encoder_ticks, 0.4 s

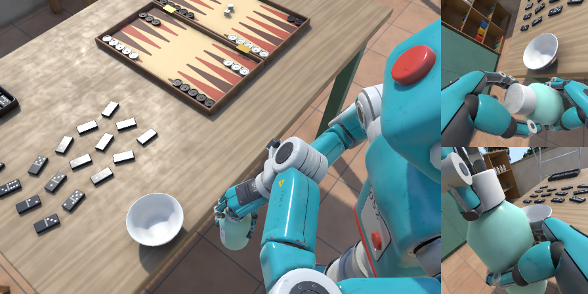R joints -8 33 -26 136 -15 -36 115, 315 -54 101, 48 82 -31, 86 -50 0, 51, tips 8 -2 82, 13 60 84, 2 58 84, -9 60 81, -18 59 72. L joints 104 6 -90 116 61 -101 113, 306 -56 174, 1 -3 -100, -100 -9 0, 49, tips 10 -2 82, 15 -60 83, 4 -60 83, -7 -27 44, -14 -26 39. Torso joints 282. Camera 366 231 772, -6 -57 -82, -100 10 0
1954,2428,1748,3600,1882,1637,3360,51,8,-2,82,13,60,84,2,58,84,-9,60,81,-18,59,72,3229,2122,1022,3370,2748,893,3330,49,10,-2,82,15,-60,83,4,-60,83,-7,-27,44,-14,-26,39,282

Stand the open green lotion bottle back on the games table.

1954,2427,1748,3597,1881,1640,3360,36,13,40,75,13,39,83,3,41,80,-8,51,81,-18,60,72,3223,2258,1018,3431,2733,1156,2926,49,10,-2,82,16,-61,83,4,-61,83,-7,-27,44,-14,-26,39,283
